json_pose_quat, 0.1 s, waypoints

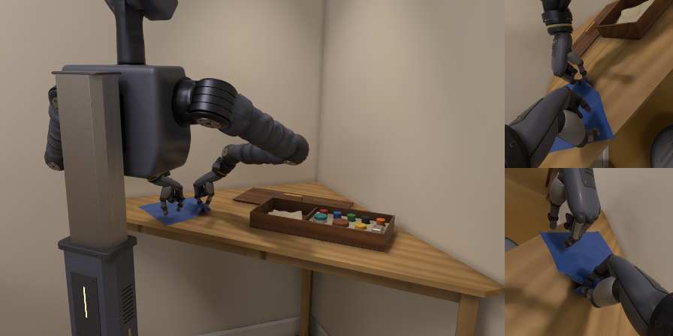R 454 24 34, 0 0 -100, -7 100 0, 0, tips 15 40 123, 16 55 124, 7 45 62, -10 43 56, -22 42 51. L 334 82 45, 0 1 -100, -94 33 0, 22, tips 14 -21 124, 15 -73 125, 6 -43 75, -10 -40 66, -21 -39 60. Base. Camera -895 -743 550, 89 38 -24, 40 -92 1
{"right": {"position": [0.454, 0.024, 0.034], "rotation": [0.001, 0.037, -0.999, 0.000], "gripper": 0.000, "thumb": [0.015, 0.040, 0.123], "index": [0.016, 0.055, 0.124], "middle": [0.007, 0.045, 0.062], "ring": [-0.010, 0.043, 0.056], "little": [-0.022, 0.042, 0.051]}, "left": {"position": [0.334, 0.082, 0.045], "rotation": [0.002, -0.578, 0.816, 0.003], "gripper": 0.022, "thumb": [0.014, -0.021, 0.124], "index": [0.015, -0.073, 0.125], "middle": [0.006, -0.043, 0.075], "ring": [-0.010, -0.040, 0.066], "little": [-0.021, -0.039, 0.060]}, "base": [0.000, 0.000, 0.000]}

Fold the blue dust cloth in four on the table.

{"right": {"position": [0.454, 0.023, 0.032], "rotation": [0.001, 0.035, -0.999, 0.000], "thumb": [0.017, 0.053, 0.118], "index": [0.018, 0.042, 0.119], "middle": [0.007, 0.045, 0.063], "ring": [-0.010, 0.043, 0.057]}, "left": {"position": [0.335, 0.079, 0.037], "rotation": [0.003, -0.579, 0.815, 0.003], "thumb": [0.015, -0.021, 0.125], "index": [0.015, -0.072, 0.125], "ring": [-0.010, -0.040, 0.067], "little": [-0.021, -0.040, 0.060]}}
